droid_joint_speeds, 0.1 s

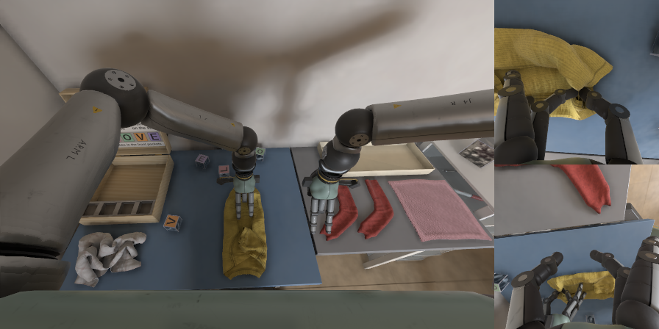R joints 110 44 -124 127 -66 0 -11, 409 -217 950, -1 0 -100, -100 0 1, 42, tips 0 -31 145, 23 99 132, 0 29 146, -23 101 131. L joints 96 3 -127 90 -54 7 -2, 485 10 844, -3 0 -100, 100 3 -3, 0, tips 0 13 144, 23 -88 140, 0 -5 143, -23 -78 145. Torso joints 788. Base. Head 0 52. Camera 131 -2 1507, 61 0 -79, 0 -100 0

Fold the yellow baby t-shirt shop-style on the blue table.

[0.00, 0.00, 0.00, 0.00, 0.00, 0.00, 0.00, 0.67, 0.000, 0.000, 0.000, 0.000, 0.000, 0.000, 0.000, 0.000, 0.000, 0.000, 0.000, 0.000, 0.08, 0.02, 0.06, -0.03, -0.09, 0.28, -0.09, 1.00, 0.000, 0.000, 0.000, 0.000, 0.000, 0.000, 0.000, 0.011, 0.000, 0.000, 0.000, 0.000, 0.001, 0.000, 0.000, 0.00, 0.00, 0.00]
